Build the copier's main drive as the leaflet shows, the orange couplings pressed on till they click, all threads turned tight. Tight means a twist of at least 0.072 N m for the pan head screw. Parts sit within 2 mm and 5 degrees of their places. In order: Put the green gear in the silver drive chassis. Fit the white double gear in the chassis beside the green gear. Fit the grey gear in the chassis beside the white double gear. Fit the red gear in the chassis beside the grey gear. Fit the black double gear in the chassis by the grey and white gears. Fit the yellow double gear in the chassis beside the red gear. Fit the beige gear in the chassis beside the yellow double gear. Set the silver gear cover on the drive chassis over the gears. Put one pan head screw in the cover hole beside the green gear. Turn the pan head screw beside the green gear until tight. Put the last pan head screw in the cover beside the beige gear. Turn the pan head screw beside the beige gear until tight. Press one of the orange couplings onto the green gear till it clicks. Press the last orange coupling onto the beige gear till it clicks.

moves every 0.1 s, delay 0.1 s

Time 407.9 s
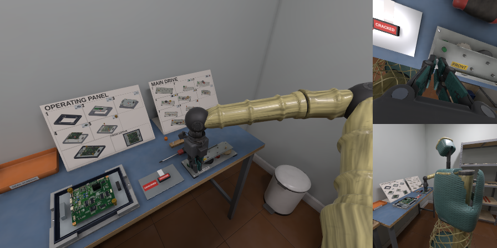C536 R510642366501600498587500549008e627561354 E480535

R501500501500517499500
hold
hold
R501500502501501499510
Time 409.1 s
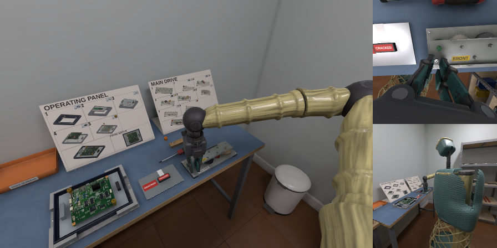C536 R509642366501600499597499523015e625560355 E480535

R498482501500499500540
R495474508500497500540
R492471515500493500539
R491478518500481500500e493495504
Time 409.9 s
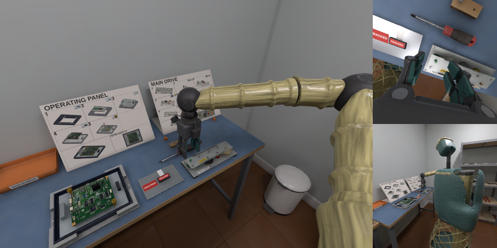C536 R503629379501600499575500566056e620556357 E480535

R484500530500465501500
R485499531500464501500
R485500531501464500500e482504511
R484500531501465500500e480506512
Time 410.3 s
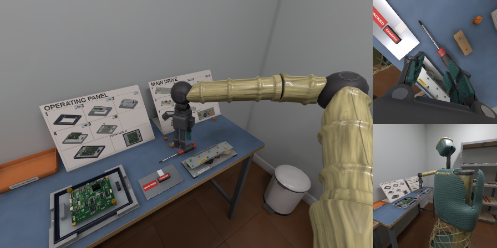C536 R496629392501600499529501596056e612556362 E480535

R484500530500465500500e480505511
R486500527500466500500e483504509
R489501523501468500500
R492501516501474500500
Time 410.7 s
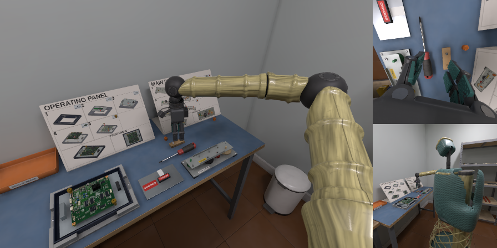C536 R490629405501600498477502597056e603558367 E480535

R495503509501481500500
R496505507501490501500
R495508508
R496511507500500500500
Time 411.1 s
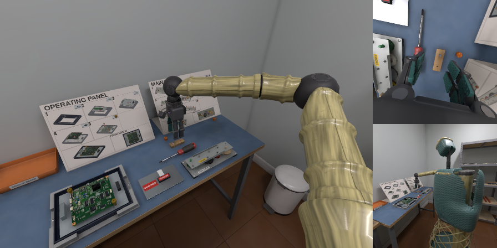C536 R487631410501600499455501589056e599559369 E480535

R497513505
R499513502
R501511500
R501506500
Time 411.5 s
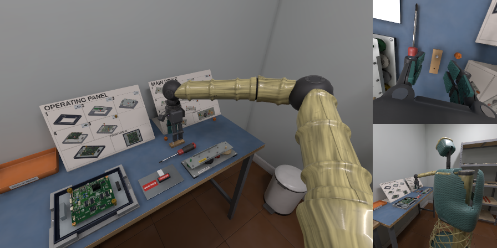C536 R486637412501600499455502589056e597561370 E480535

hold
R498499500
hold
R500500499
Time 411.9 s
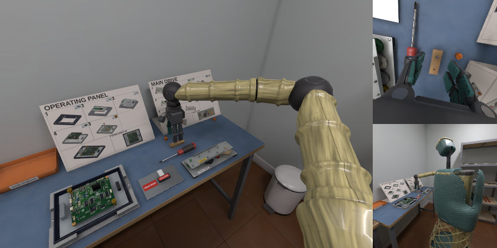C536 R486638412501600499455501589056e597562370 E480535

hold
R499499500
R499499500
R499501500500500500466
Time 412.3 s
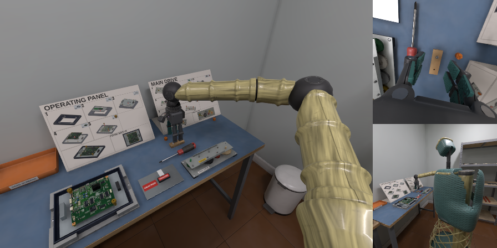C536 R486638412501600499455501589056e597562370 E480535

R501506500
R501511501
R501515502
R501516501
